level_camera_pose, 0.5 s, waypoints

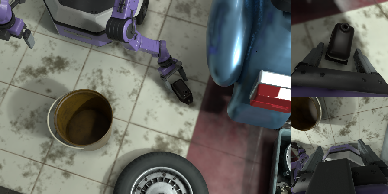R -419 1163 603, 0 100 0, -95 0 31, 94. L 182 1666 633, 46 71 -54, -76 0 -65, 80. Camera 1693, 2 95 32, 100 -2 0
R395791401500600500405500531094 L546916408546571446424500435080

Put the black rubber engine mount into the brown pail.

L550916403515597483424500435080
